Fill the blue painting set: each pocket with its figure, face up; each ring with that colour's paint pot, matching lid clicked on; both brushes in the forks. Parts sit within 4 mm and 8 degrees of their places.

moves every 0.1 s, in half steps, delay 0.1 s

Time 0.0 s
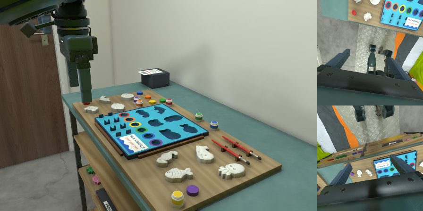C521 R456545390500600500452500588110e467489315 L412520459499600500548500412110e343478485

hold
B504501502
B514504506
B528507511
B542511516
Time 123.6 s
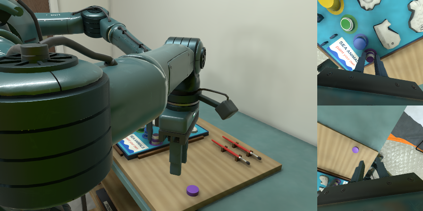C521 R511572358500600500466500406033e482515288 L498593420499600500597501475024e450513472

L500510500e504500493
hold
hold
hold
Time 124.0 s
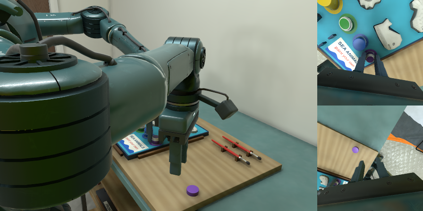C521 R511572358500600500466500406033e482515288 L498594420499600500597501475024e450513471

L502502501500500500510
L502502501500500500508
hold
hold
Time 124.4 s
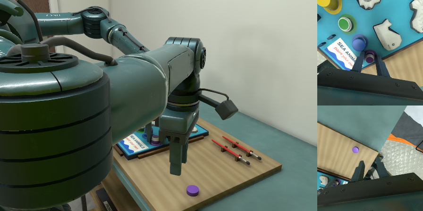C521 R511572358500600500466500406033e482515288 L499595420499600500597501475032e450513471

L498492499
L498476499
L501456512
L506438534
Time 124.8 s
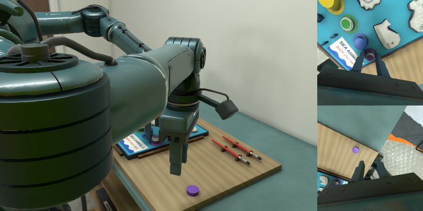C521 R511572358500600500466500406033e482515288 L498591420499600500597501475032e450512471

L510444565500504500503
L515470596500506500500
L519492616499508502500e472494558
L520500623499508502500
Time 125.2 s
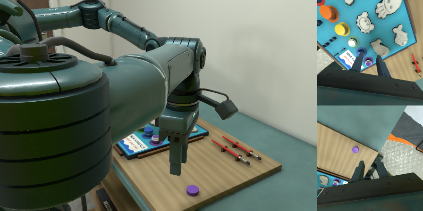C521 R511572358500600500466500406033e482515288 L501582436500600500596500472035e446507480

L520498623500508500500
L518500622502508501500
L520500623502508501500
L520502623500506500500
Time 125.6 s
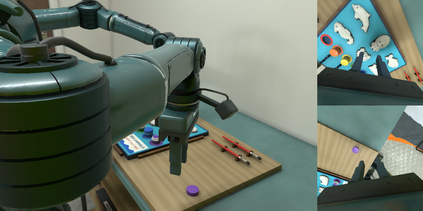C521 R511572358500600500466500406033e482515288 L505582462499600500594501466035e440508491

L520500623501506498500e484514523
L517500624501508498500e493512514
L518502618500508500500e500514500
L518508609500506500500e510528489
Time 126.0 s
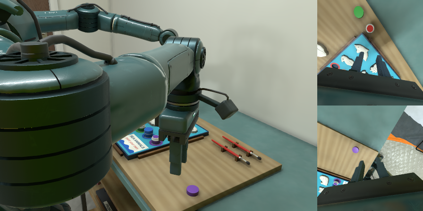C521 R511572358500600500466500406033e482514288 L510582488499600499592500462035e437511496

L513518582502506501500e514530480
L507526546e511526483
L505526513
hold
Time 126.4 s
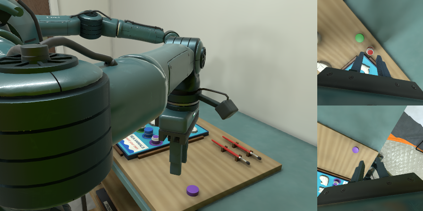C521 R511572358500600500466500406033e482515288 L512586502499600499591501459035e439517493

hold
hold
hold
L500510500
L499520502501500498500
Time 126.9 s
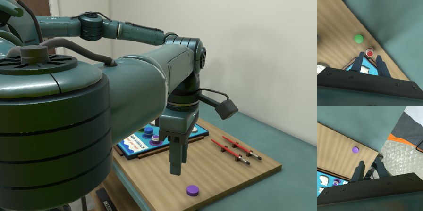C521 R511572358500600500466500406033e482515288 L512587502499600500591501459035e440518492

L500534500
L499540502
L498534499
L500520500500500500482
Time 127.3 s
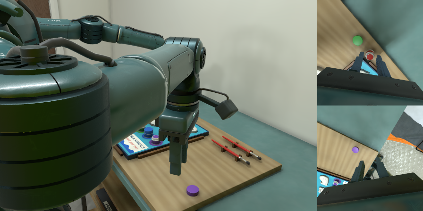C521 R511572358500600500466500406033e482515288 L512593502500600500591500459035e440522492

L500508500
hold
hold
hold
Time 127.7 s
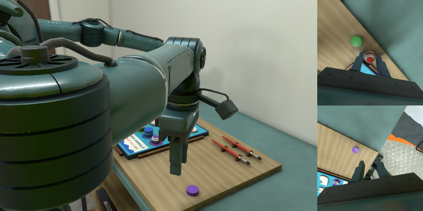C521 R511572358500600500466500406033e482515288 L512596502500600500591500459035e440523491

hold
hold
hold
L500498500
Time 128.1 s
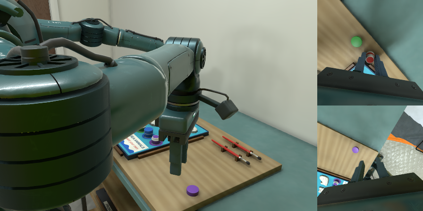C521 R511572358500600500466500406033e482515288 L512596502500600500591500459025e440523491

L500486500500500500492
L498468499
L487442489500498500500
Re500498500 L473428478500496500500e466438548
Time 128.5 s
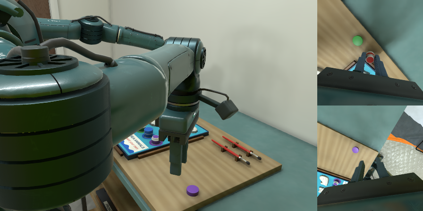C521 R511572358500600500466500406033e482515288 L512592502500600500591500459024e439521492

L449444464500494500500e449440560
L427476449497492501500e440450560
L413496437497490501500
L407498430499488502500
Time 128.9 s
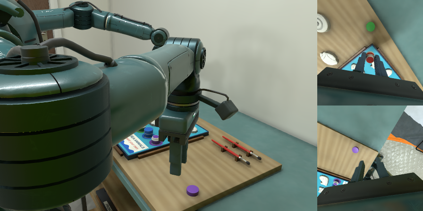C521 R511572358500600500466500406033e482515288 L500582493500600500593500463024e429510504

L400502427499488502500
L398502426499488502500e452476530
L404510428499490502500e463484522
L415526436499490502500e475494515
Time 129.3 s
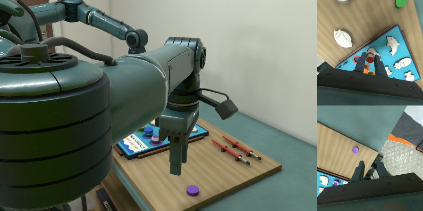C521 R511572358500600500466500406033e482515288 L479582479500600500596500471024e418504512

L440538455e490506506
L470540479499496502500
L490530493
L498516499
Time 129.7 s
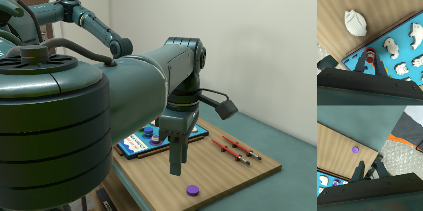C521 R511572358500600500466500406033e482515288 L469589471499600500597501475024e415504514

hold
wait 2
L500502500
L500506500
L500508500
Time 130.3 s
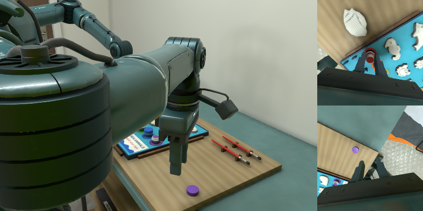C521 R511572358500600500466500406033e482515288 L468591471499600500597501475024e415505514

L500510500
L500510500
L500510500
L500508500
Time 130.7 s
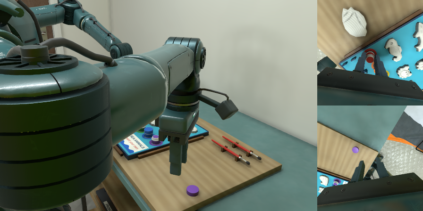C521 R511572358500600500466500406033e482515288 L468593471499600500597501476024e416506514

L500510500
L500508500
hold
hold
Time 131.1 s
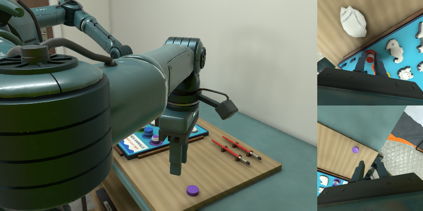C521 R511572358500600500466500406033e482515288 L468594471499600500597501476024e416507514

L500500500500500500510
L500500500498500499508
hold
L500500500500500500500
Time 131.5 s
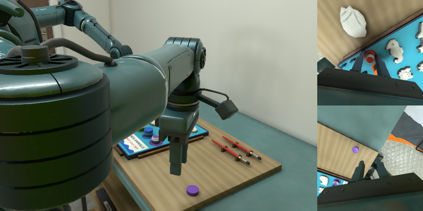C521 R511572358500600500466500406033e482515288 L469594471499600499597500476032e416507514

L500492500
L500478500
L492458507
L475438519
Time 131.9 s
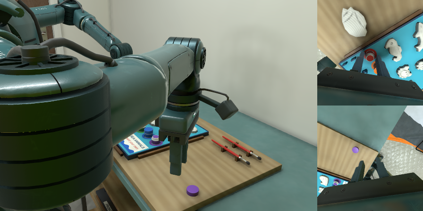C521 R511572358500600500466500406033e482515288 L468591471499600499597500475032e415507514

L451442541500500500505e431466528
L425468562e401482539
L406492574e381500540
L402500577e371508533
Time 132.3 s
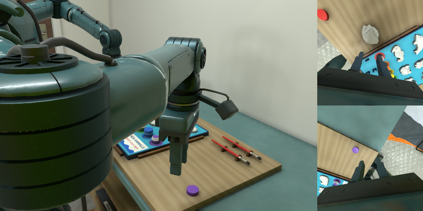C521 R511572358500600500466500406033e482515288 L456582481500600499597500475037e401501520

L402500577e367516522
L402500577e361526510
L406504574e365540499
L413510569
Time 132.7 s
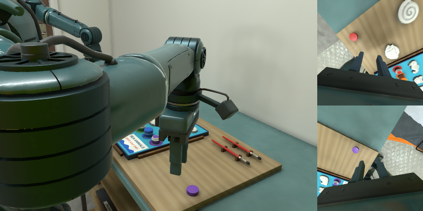C521 R511572358500600500466500406033e482514288 L436582497500600499597499475037e373505525

L433518554
L464526529
L488526512
hold
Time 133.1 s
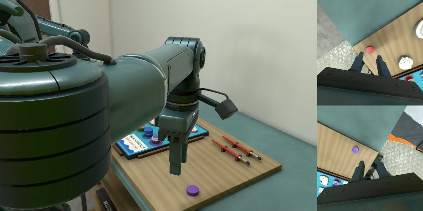C521 R511572358500600500466500406033e482515288 L425586506500600499597500475037e354512522

hold
L500500500
hold
L500506500
L500518500
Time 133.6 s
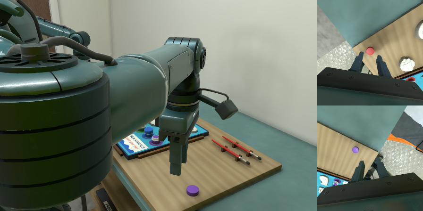C521 R511572358500600500466500406033e482515288 L425587506500600499597500475037e354512522

L500532500
L500546500
L500546500
L500534500
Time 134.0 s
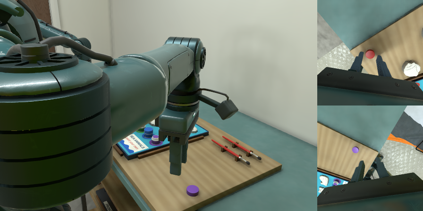C521 R511572358500600500466500406033e482515288 L425595506499600499597500475037e356513523

L500518500
hold
hold
hold
L500500500500500500480
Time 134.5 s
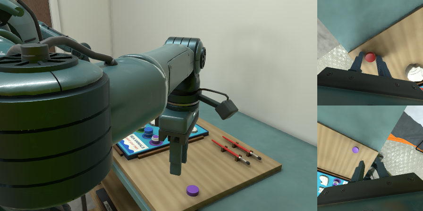C521 R511572358500600500466500406033e482515288 L425598506500600499597500475037e358514524

hold
hold
hold
hold
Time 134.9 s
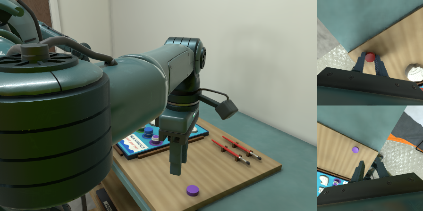C521 R511572358500600500466500406033e482515288 L425598506500600499597500475027e358514524

hold
L500492500
L500480500
L503460499
L503434499
L520430483
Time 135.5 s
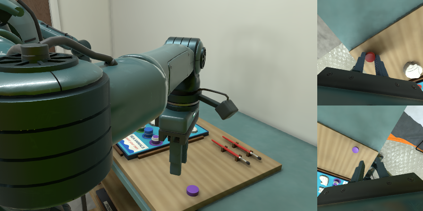C521 R511572358500600500466500406033e482515288 L425594506500600499597500475027e356513523

L549446459500500500500
L575470441
L587488431
L589498428
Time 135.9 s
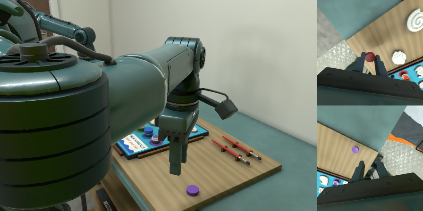C521 R511572358500600500466500406033e482515288 L434582499500600500597500475027e366509525

L589500428
L590500430
L590500430e616488472
L583504434
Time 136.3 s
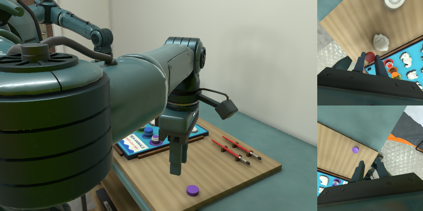C521 R511572358500600500466500406033e482515288 L452582484499600500597501475027e392507524

L574510440
L552520457
L528526480
L510522494
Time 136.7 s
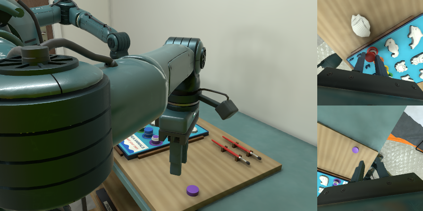C521 R511572358500600500466500406033e482515288 L467584472499600500597501475027e411507516

hold
hold
hold
L499502502
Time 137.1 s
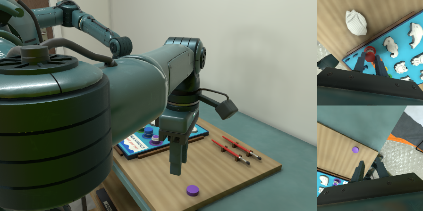C521 R511572358500600500466500406033e482515288 L469587471500600500597500475027e413509516

L499506502
L500510500
L500512500
L500512500
